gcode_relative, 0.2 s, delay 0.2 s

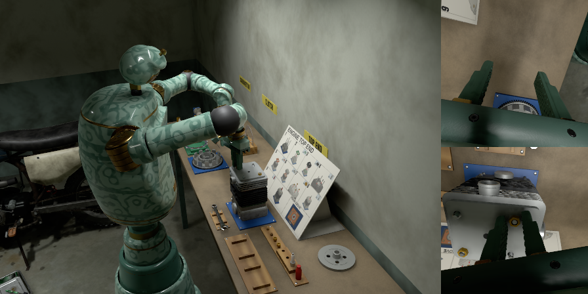R 397 38 209, 0 0 -100, -56 83 0, 20. L 370 251 207, 7 -20 -98, -97 -26 -1, 56. Base. Camera 380 -1330 976, -3 89 -45, 100 0 -6

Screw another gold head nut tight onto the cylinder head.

T1 G91 G1 X0.4 Y0.0 Z0.0 A0.0 B0.0 C-0.8 S20.2
